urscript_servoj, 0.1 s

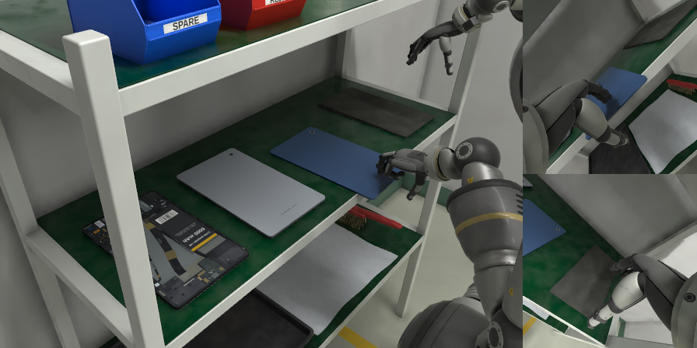R joints 61 80 -58 136 50 -70 60, 469 -272 166, 0 0 -100, 100 0 0, 81, tips 13 -10 103, 18 89 104, 3 90 105, -11 90 102, -24 88 86. L joints -3 16 -49 132 -34 -70 41, 377 0 12, 31 -4 -95, -94 15 -32, 67, tips 12 1 104, 20 -79 105, 6 -79 105, -8 -34 55, -18 -32 50. Torso joints 265. Camera 58 773 565, 56 -61 -56, -74 -68 1
servoj([1.0627, 1.3895, -1.0197, 2.3767, 0.8797, -1.2290, 1.0476]) # right
rq_move(0) # right
set_thumb([0.013, -0.010, 0.103]) # right
set_index([0.018, 0.089, 0.104]) # right
set_middle([0.003, 0.090, 0.105]) # right
set_ring([-0.011, 0.090, 0.102]) # right
set_little([-0.024, 0.088, 0.086]) # right
servoj([-0.0481, 0.2841, -0.8568, 2.3071, -0.5990, -1.2280, 0.7212]) # left
rq_move(42) # left
set_thumb([0.012, 0.001, 0.104]) # left
set_index([0.020, -0.079, 0.105]) # left
set_middle([0.006, -0.079, 0.105]) # left
set_ring([-0.008, -0.034, 0.055]) # left
set_little([-0.018, -0.032, 0.050]) # left
set_torso([0.265])

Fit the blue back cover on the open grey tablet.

servoj([-0.0981, 0.2936, -0.8749, 2.2604, -0.7961, -1.0918, 0.8382]) # left
rq_move(76) # left
set_thumb([0.012, -0.005, 0.104]) # left
set_index([0.020, -0.073, 0.105]) # left
set_middle([0.006, -0.075, 0.105]) # left
